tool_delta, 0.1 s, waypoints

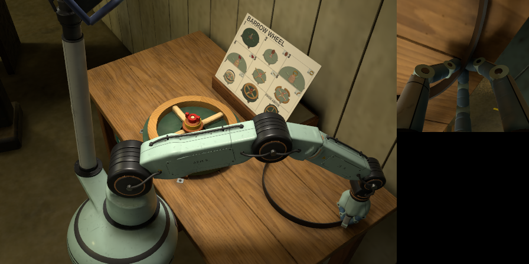R 490 1184 720, 0 100 0, 44 0 -90, 5, tips 0 -12 147, 10 6 147, -8 5 148. Base. Camera 1207, 0 73 69, 100 0 0

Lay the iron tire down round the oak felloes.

R500500500500501500496t500501499i497499499m502498498
